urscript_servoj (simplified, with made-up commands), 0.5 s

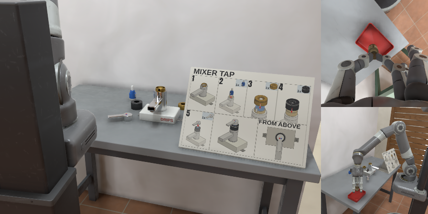R joints -17 20 18 114 -23 56 -98, 466 255 138, 0 -1 -100, -54 84 -1, 1, tips 0 -14 174, 30 97 176, 0 11 177, -30 95 177. Torso joints 713. Camera -601 -402 528, 92 13 -38, 15 -99 1
servoj([-0.2941, 0.3432, 0.3111, 1.9835, -0.4073, 0.9788, -1.7142])
rq_move(253)
set_thumb([0.000, -0.014, 0.174])
set_index([0.030, 0.097, 0.176])
set_middle([0.000, 0.011, 0.177])
set_ring([-0.030, 0.095, 0.177])
set_torso([0.713])

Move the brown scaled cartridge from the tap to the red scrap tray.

servoj([-0.2934, 0.3634, 0.3105, 1.9986, -0.4010, 0.9301, -1.7020])
rq_move(255)
set_thumb([0.000, 0.018, 0.155])
set_middle([0.000, -0.040, 0.139])
